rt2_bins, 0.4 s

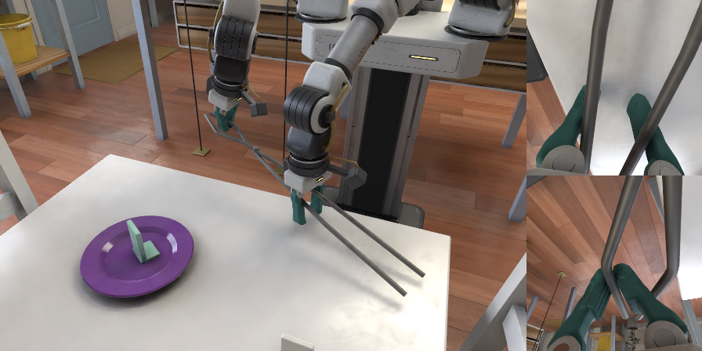R 441 -261 831, -14 -24 -96, 98 -16 -11, 0. L 557 -40 757, 3 5 -100, 91 -40 1, 27. Camera 1098 109 1227, -75 -33 -58, -39 92 -1

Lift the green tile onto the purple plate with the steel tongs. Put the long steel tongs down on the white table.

0 149 126 132 122 126 154 255 127 134 123 122 133 154 50
